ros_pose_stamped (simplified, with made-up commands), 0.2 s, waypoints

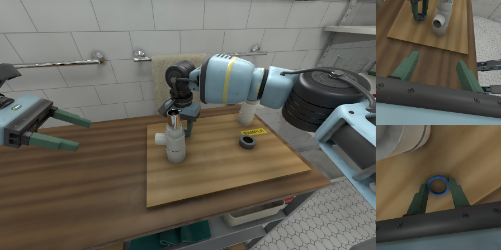R 621 -93 33, 0 0 -100, 56 83 0, 41. L 533 174 153, -1 -82 -57, -100 2 0, 73. Base. Camera 231 -20 372, 77 -18 -61, -23 -97 0
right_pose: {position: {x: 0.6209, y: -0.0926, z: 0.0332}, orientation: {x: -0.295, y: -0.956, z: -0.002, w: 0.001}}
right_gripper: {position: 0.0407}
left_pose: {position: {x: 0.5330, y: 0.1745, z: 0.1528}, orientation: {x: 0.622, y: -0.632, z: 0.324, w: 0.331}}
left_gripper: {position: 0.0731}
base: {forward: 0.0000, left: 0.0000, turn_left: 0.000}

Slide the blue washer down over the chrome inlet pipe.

right_pose: {position: {x: 0.6208, y: -0.0927, z: 0.0665}, orientation: {x: -0.295, y: -0.956, z: -0.002, w: 0.000}}
right_gripper: {position: 0.0348}
left_pose: {position: {x: 0.5327, y: 0.1746, z: 0.1531}, orientation: {x: 0.622, y: -0.632, z: 0.325, w: 0.331}}
